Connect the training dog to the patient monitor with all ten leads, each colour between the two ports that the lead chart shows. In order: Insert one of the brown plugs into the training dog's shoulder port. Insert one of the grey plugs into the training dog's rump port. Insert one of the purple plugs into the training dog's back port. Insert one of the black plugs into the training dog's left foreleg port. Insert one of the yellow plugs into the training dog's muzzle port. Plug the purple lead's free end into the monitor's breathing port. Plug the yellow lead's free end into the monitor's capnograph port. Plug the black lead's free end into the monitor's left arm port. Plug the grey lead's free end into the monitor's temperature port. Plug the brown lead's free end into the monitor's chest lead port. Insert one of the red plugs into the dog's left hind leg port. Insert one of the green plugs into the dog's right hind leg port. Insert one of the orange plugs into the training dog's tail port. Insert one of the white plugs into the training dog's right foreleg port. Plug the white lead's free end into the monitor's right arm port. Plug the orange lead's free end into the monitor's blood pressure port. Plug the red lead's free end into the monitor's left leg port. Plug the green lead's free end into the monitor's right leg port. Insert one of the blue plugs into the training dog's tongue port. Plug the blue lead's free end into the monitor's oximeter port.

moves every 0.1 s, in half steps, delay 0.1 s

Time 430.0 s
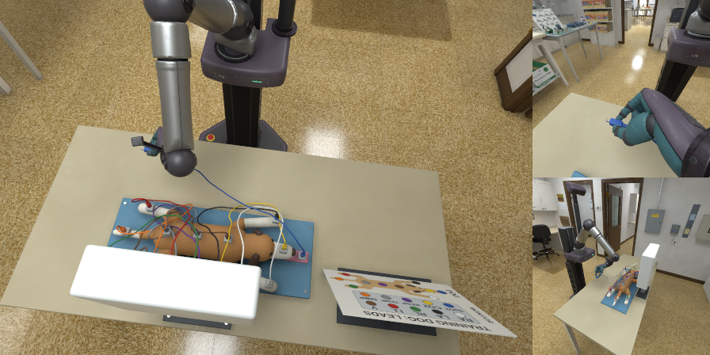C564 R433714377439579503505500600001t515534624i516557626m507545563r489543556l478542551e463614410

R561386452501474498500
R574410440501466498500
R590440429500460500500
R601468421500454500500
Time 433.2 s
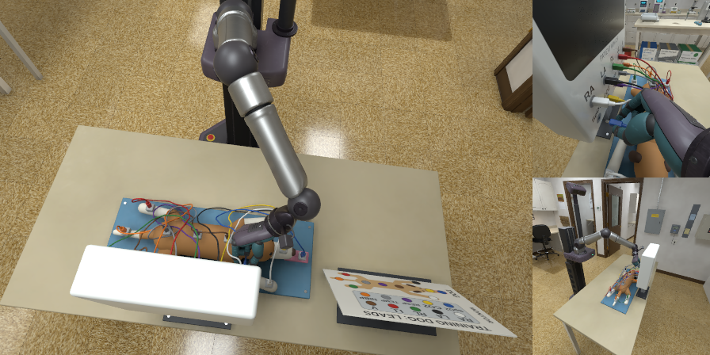C564 R503715292489581442402500519002t515533625i517556626m507545563r489543556l478542551e496638388

hold
R498496492
R496494482
R496494479
R496494482
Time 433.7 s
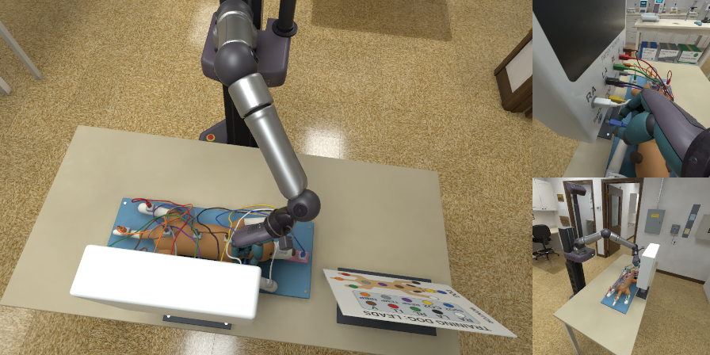C564 R503715290489581442402500519002t515533625i517557626m507545563r489543556l478542551e497640387

R497496485t501511497i501488496
R498498487t501513496i502486495
R498498492t501514495i502484494m500500499
Rt502516495i503482493
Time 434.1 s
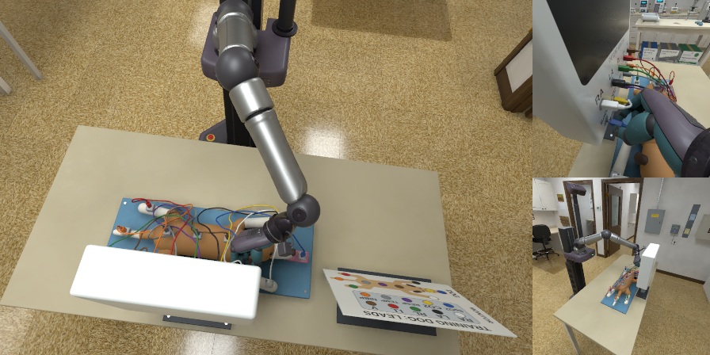C564 R502714288489581442402500519002t514534624i516557626m507545563r489543556l478542551e497642387

Rt503517494i504481492
Rt503518494i504480492
hold
hold
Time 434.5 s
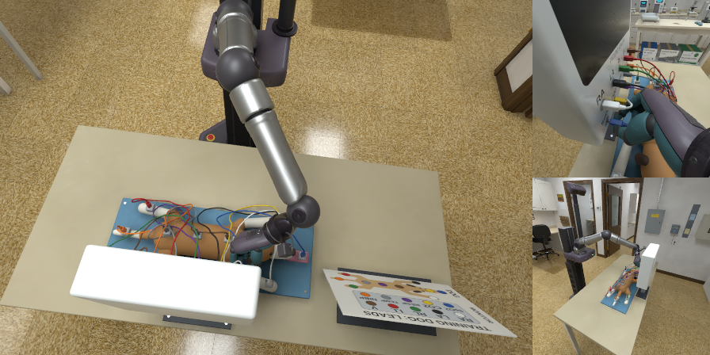C564 R502714287489581442402500519000t513536624i525556626m507545563r489543556l478542551e497642387

hold
hold
Rt505518493i492479491
R505500498t507528487i494470484m500500501
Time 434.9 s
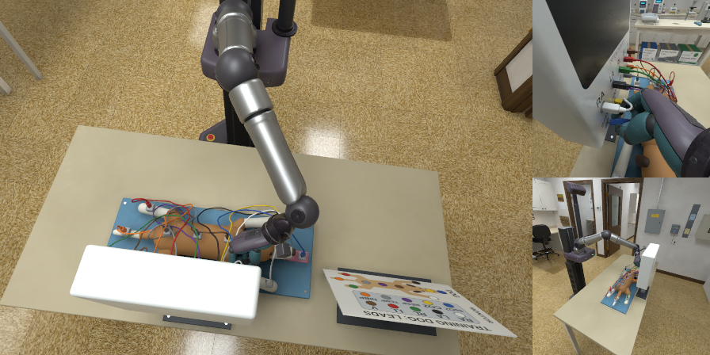C564 R501714287488581442402500520000t512538623i528555626m507545563r489543556l478542551e497642386

R507500495t508532484i497465480
R509502491i503461477
R511502488t510533483
R513504484i507460477m500500499
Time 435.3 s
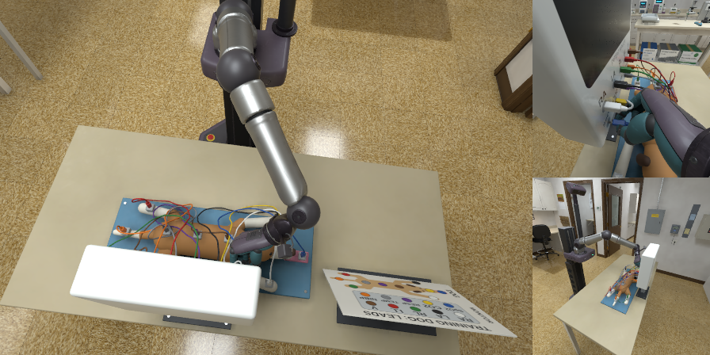C564 R502714286488581442402500520000t508538623i517558627m507545563r489543556l478542551e498643386

R514506483t511533484
R514508483
R510508485
R505508487
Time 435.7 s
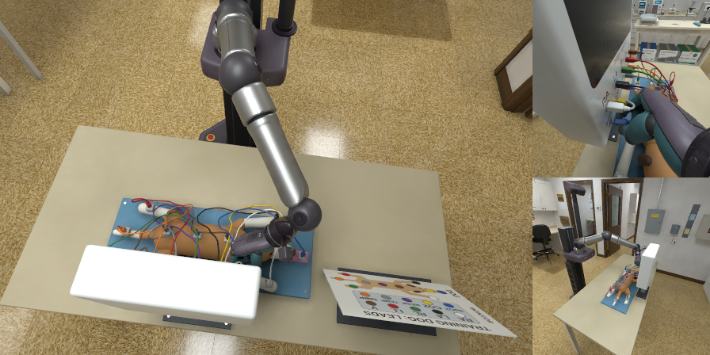C564 R502713285487581442402499520000t506543621i516562627m507545563r489543556l478542551e499645385

R502508488
R500508488
hold
hold
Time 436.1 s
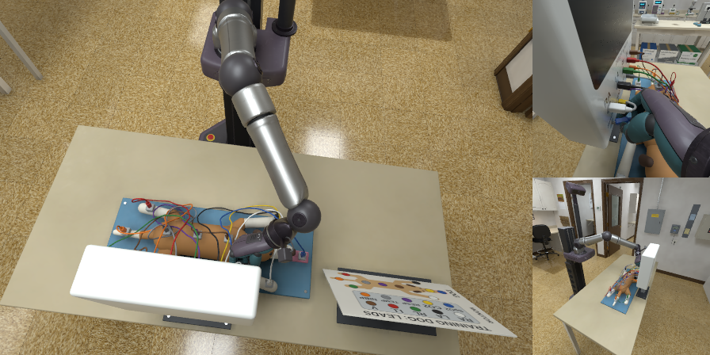C564 R501713285487581442402499520000t504547620i516562628m507545563r489543556l478542551e499645385

Rt515523488i508455476
R507506495
hold
hold
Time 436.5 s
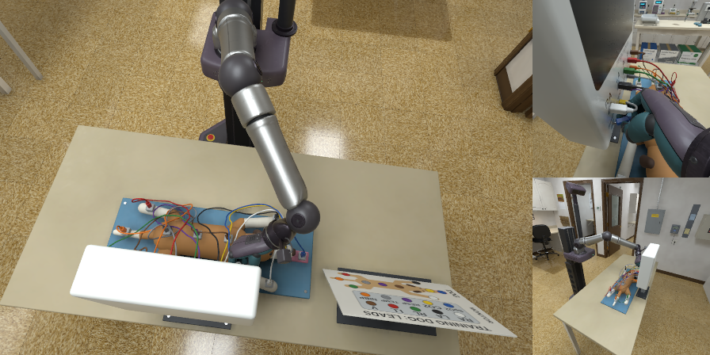C564 R501714284488581442402499520000t503548619i516562628m507545563r489543556l478542551e499645385

hold
hold
R507504499
R507504504
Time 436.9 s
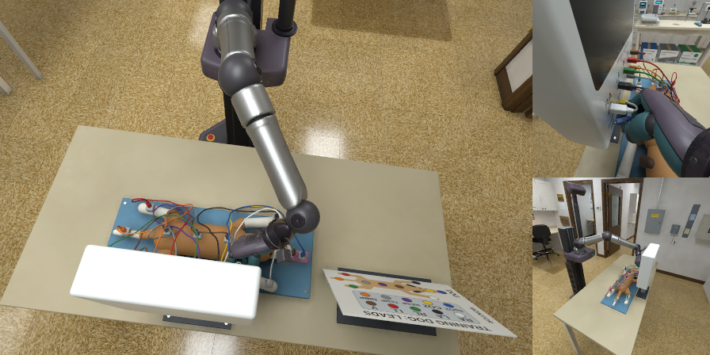C564 R501714284488581442402499520000t503548619i516562628m507545563r489543556l478542551e499645385

R507504508
R508502511
hold
hold
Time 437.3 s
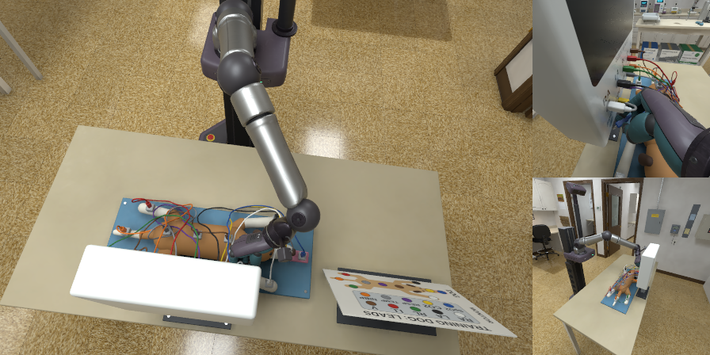C564 R503715285489581442402500519000t504555616i521529614m507545562r489543556l478542551e498644386

Rt514514493i502493495
Rt509511495i500499501
hold
Ri501497498
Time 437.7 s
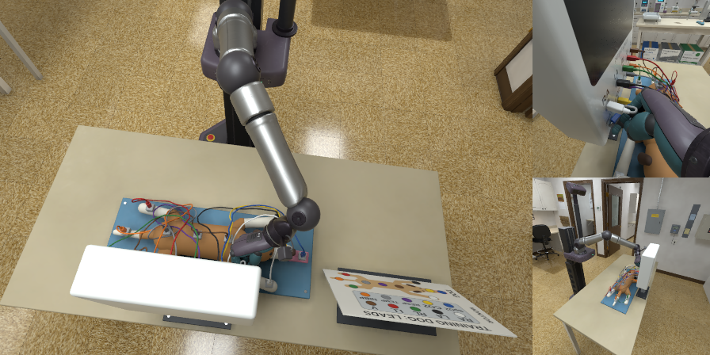C564 R502714286489581442402501519000t511558615i521527614m506546563r489543556l478542551e498643386

Ri501495496m500499500
Rt507512494i501493495
Ri501494496
hold
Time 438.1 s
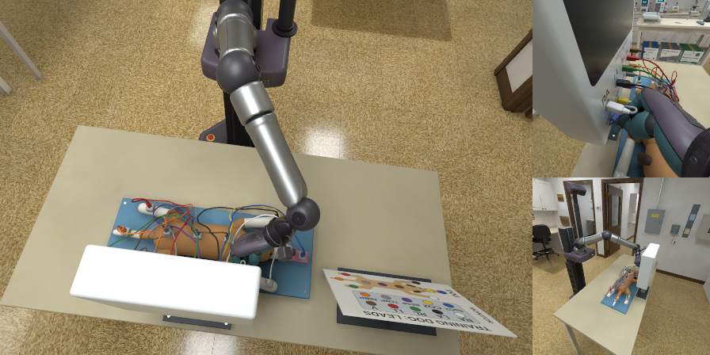C564 R502714286489581442402501519000t511558615i521526613m506547563r489543556l478542551e498643386

hold
hold
hold
hold
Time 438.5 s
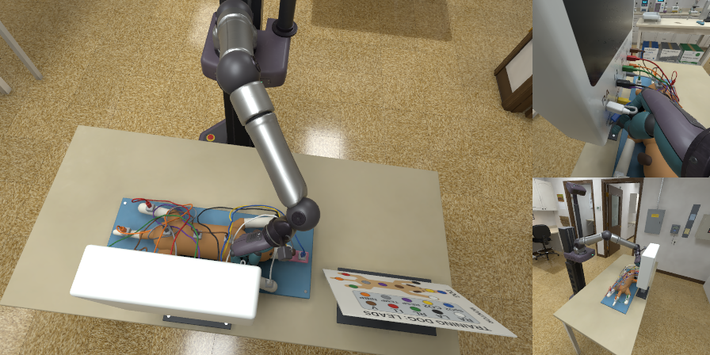C564 R502714286489581442402501519000t511559615i521527614m506547563r489543556l478542551e498643386

hold
hold
hold
hold
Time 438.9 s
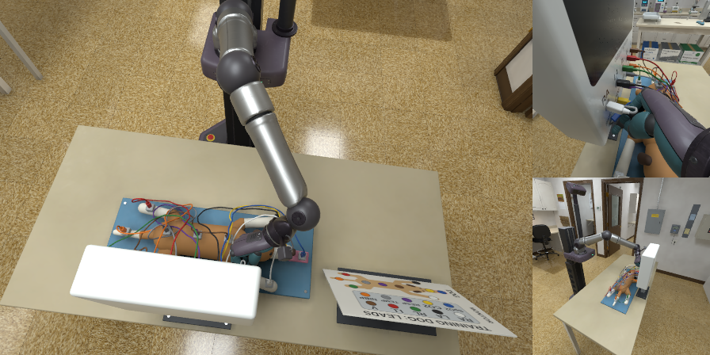C564 R502714286489581442402501519000t511559615i521527614m506547563r489543556l478542551e498643386

hold
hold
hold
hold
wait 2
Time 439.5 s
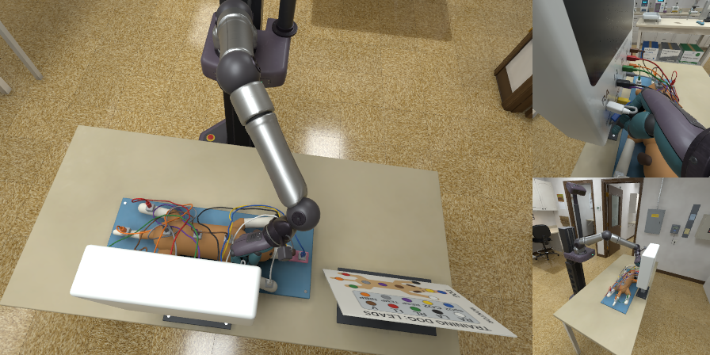C564 R502714286489581442402501519000t511559615i521527614m506547563r489543556l478542551e498643386

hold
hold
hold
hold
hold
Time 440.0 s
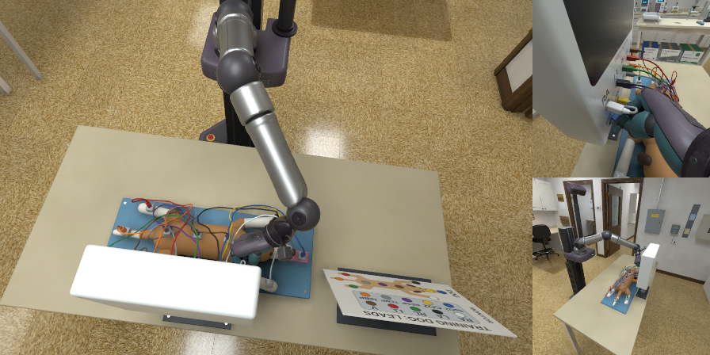C564 R502714286489581442402500519000t511559615i521526613m506547563r489543556l478542551e498643386

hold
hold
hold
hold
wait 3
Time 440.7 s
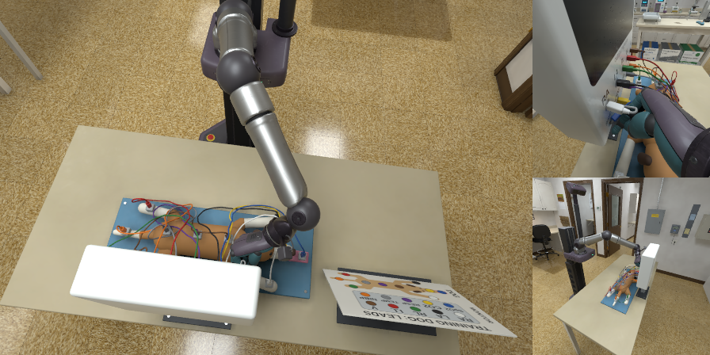C564 R502714286489581442402500519000t511559615i521526613m506547563r489543556l478542551e498643386

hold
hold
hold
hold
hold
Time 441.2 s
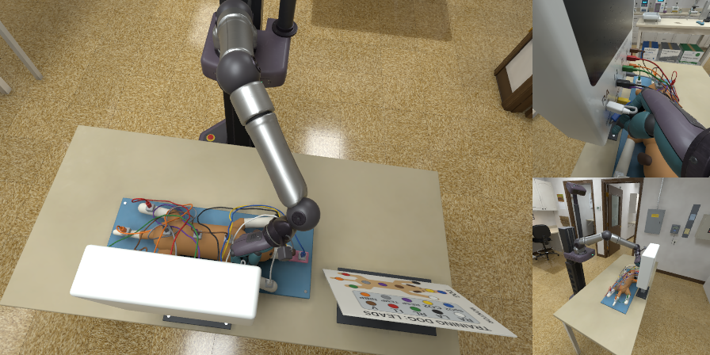C564 R502714286489581442402500519000t511559615i521526613m506547563r489543556l478542551e498643386

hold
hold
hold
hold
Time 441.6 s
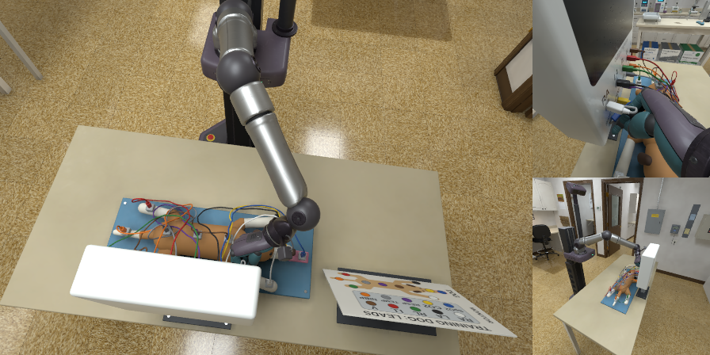C564 R502714286489581442402500519000t511559615i521526613m506547563r489543556l478542551e498643386

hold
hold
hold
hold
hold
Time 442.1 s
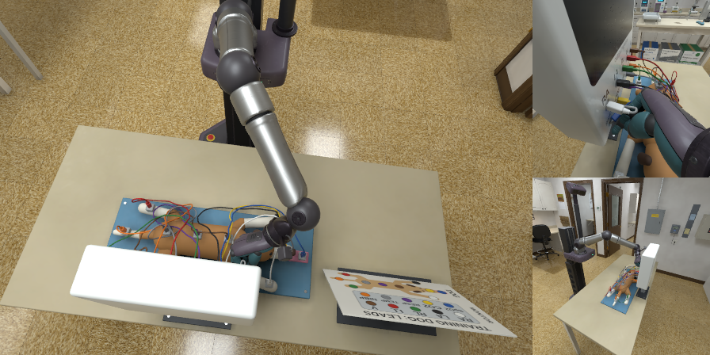C564 R502714286489581442402500519000t511559615i521526613m506547563r489543556l478542551e498643386

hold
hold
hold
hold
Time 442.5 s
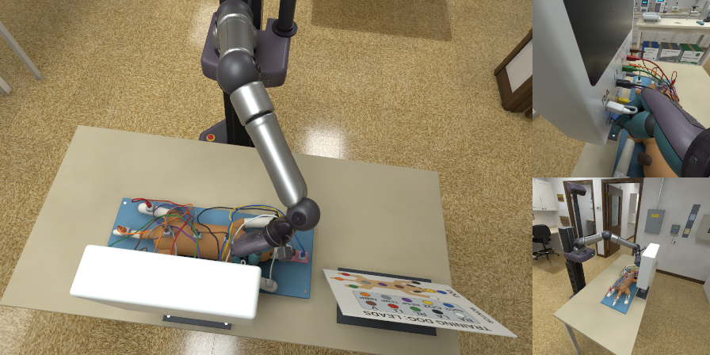C564 R502714286489581442402500519000t511559615i521526613m506547563r489543556l478542551e498643386

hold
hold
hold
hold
